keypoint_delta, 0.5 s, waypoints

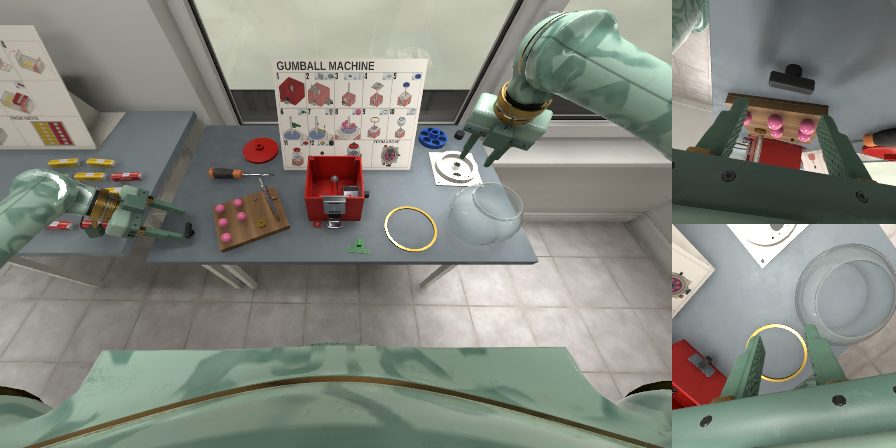R 301 339 365, 10 98 18, 87 0 -49, 40. L -410 499 294, 63 77 13, -21 1 98, 68. Base. Head 0 60. Camera 560, 0 86 50, 100 0 0

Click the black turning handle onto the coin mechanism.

R500500500 L572476516361556468360555468
